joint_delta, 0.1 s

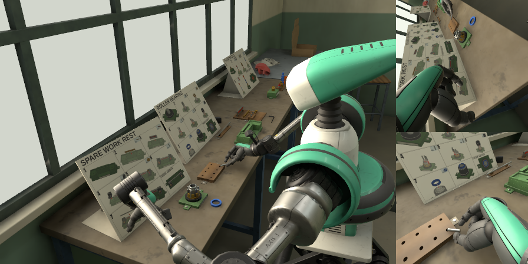R joints 3 92 -37 133 -8 -52 161, 446 -316 32, 59 40 -70, 60 -80 5, 7, tips 15 31 124, 16 62 125, 6 44 74, -10 40 66, -21 39 59. L joints 52 74 -41 107 103 -66 -73, 496 283 147, 42 7 -91, -2 100 6, 39, tips 15 -10 125, 15 -83 126, 6 -44 74, -10 -40 66, -22 -39 59. Torso joints 275. Base. Camera -14 896 782, 40 -81 -42, -90 -43 -3

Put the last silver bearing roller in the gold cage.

R498496498490491516498501t500500501i500501500m500500500r500500500l500500500 L500500500500500500500499t500500500i500499500m500500500r500500499l501500499 B500500500
